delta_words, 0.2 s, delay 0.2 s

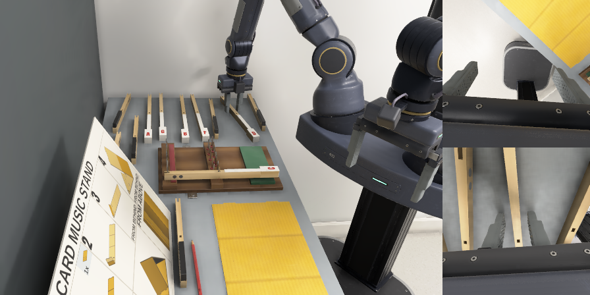R 87 642 1256, 0 100 0, 93 0 36, 32. L 302 387 546, 0 100 0, -68 0 73, 110. Base. Camera 1444, 4 54 84, 100 -7 0

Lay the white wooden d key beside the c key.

R right 0 tipaway 0 close 32 L right 0 B500500500
